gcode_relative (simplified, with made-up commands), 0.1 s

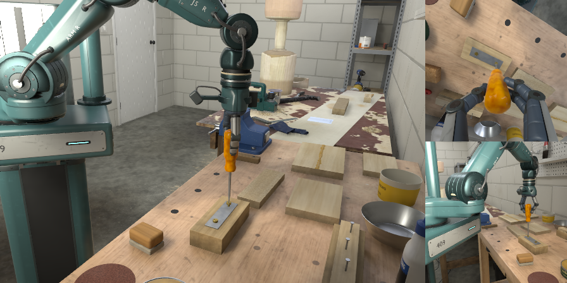R 294 414 181, 0 0 -100, -96 29 0, 19, tips 0 -17 121, 10 18 122, -10 15 122. Camera 890 146 417, -88 33 -33, 34 94 3

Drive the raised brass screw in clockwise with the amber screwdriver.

G91 G1 X0.0 Y0.0 Z0.0 A0.0 B0.0 C0.0 S4.1
